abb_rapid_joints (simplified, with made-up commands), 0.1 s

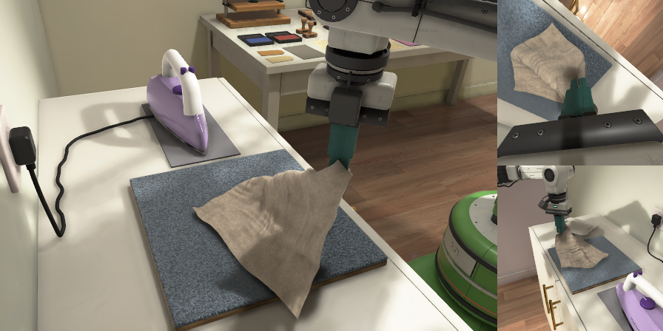R joints -21 87 86 102 -89 -95 -100, 714 -229 139, 0 0 -100, -33 94 0, 2. Torso joints 391. Camera 1152 -19 430, -65 -54 -54, -65 76 2
MoveAbsJ [-21.2,87.5,86.0,102.2,-88.6,-94.5,-100.4], v10, fine, tool0;
g_MoveTo 2.0;
Set_torso [391.0];

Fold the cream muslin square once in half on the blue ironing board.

MoveAbsJ [-20.7,88.8,85.0,101.4,-90.0,-95.2,-100.3], v150, fine, tool0;
g_MoveTo 0.0;
Set_torso [390.0];
